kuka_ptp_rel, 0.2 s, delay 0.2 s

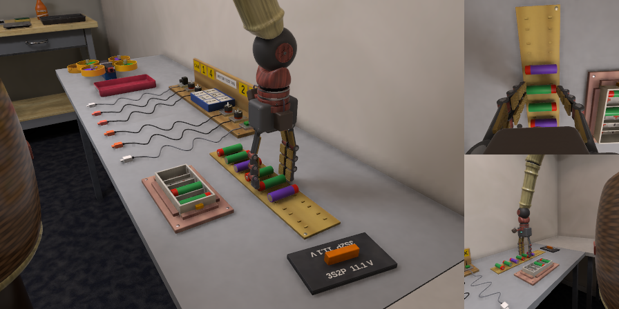R joints 20 53 30 72 1 25 82, 619 -213 37, 0 1 -100, -98 22 0, 70. Torso joints 404. Camera 96 -689 463, 58 67 -47, 75 -66 -3

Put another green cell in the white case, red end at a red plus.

PTP_REL {A1 0.03, A2 -0.39, A3 -0.04, A4 0.24, A5 0.04, A6 0.26, A7 -0.06}
GRIP(62.3)
